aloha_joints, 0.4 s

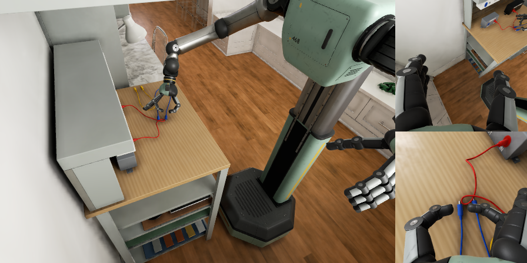R joints 20 53 -29 82 -57 1 107, 556 -307 45, 35 56 -75, 91 -38 14, 24, tips 0 -23 128, 23 102 130, 0 19 129, -23 99 133. L joints 111 120 -80 140 -68 18 172, 386 402 415, 65 -34 -68, -56 -82 -13, 126, tips 0 76 145, 23 -74 147, 0 -74 147, -23 -74 147. Torso joints 923. Base. Camera 788 517 783, -32 -63 -71, -91 41 5
[1.937, 2.097, -1.390, 2.438, -1.181, 0.323, 3.005, 1.00, 0.000, 0.076, 0.145, 0.023, -0.074, 0.147, 0.000, -0.074, 0.147, -0.023, -0.074, 0.147, 0.343, 0.921, -0.500, 1.434, -0.992, 0.018, 1.873, 0.19, 0.000, -0.023, 0.128, 0.023, 0.102, 0.130, 0.000, 0.019, 0.129, -0.023, 0.099, 0.133, 0.923, 0.000, 0.000, 0.000]

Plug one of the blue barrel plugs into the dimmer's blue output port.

[1.937, 2.097, -1.390, 2.438, -1.181, 0.323, 3.005, 1.00, 0.000, 0.076, 0.145, 0.023, -0.074, 0.147, 0.000, -0.074, 0.147, -0.023, -0.074, 0.147, 0.339, 0.916, -0.514, 1.388, -0.979, 0.036, 1.823, 0.19, 0.000, -0.022, 0.128, 0.023, 0.102, 0.130, 0.000, 0.020, 0.131, -0.023, 0.103, 0.130, 0.923, 0.000, 0.000, 0.000]
